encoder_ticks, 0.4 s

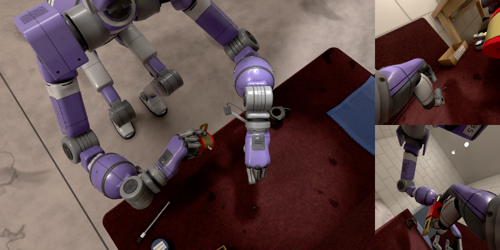R joints 70 19 -12 96 -65 76 91, 556 -13 144, 19 86 -47, -31 50 81, 24, tips 15 21 124, 16 75 126, 6 45 63, -10 43 56. L joints 88 26 -35 98 46 -58 -1, 702 49 84, 28 -20 -94, -72 60 -35, 10, tips 18 -29 106, 18 -64 108, 7 -44 74, -10 -40 66. Torso joints 53. Camera 859 -232 986, -39 24 -89, 61 79 -6
2843,2266,1914,3135,1313,2915,3088,24,15,21,124,16,75,126,6,45,63,-10,43,56,3046,2347,1651,3160,2567,1388,2032,10,18,-29,106,18,-64,108,7,-44,74,-10,-40,66,53

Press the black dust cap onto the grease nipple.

2843,2265,1914,3134,1314,2916,3087,9,16,39,120,17,59,122,6,45,63,-10,43,56,3089,2310,1630,3092,2557,1353,2042,10,17,-29,107,17,-65,108,7,-44,74,-10,-41,65,53
